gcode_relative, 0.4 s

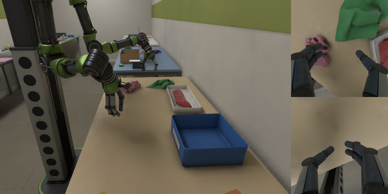R 360 -369 152, 14 -3 -99, -39 -92 -2, 26, tips 0 -22 145, 12 21 146, -12 21 147. L 541 300 142, 0 0 -100, 84 -55 0, 84, tips 0 51 145, 12 -50 147, -12 -50 147. Base. Camera 442 -1074 524, 5 91 -40, 100 -5 0

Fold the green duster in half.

T1 G91 G1 X0.0 Y0.8 Z0.4 A0.0 B0.0 C0.0 S26.0
T2 G91 G1 X1.0 Y0.3 Z-10.7 A0.0 B0.0 C0.0 S59.1
T2 M100 (thumb) 0.0 -14.0 0.0
T2 M100 (index) 0.0 13.7 0.6
T2 M100 (middle) 0.0 14.3 0.3
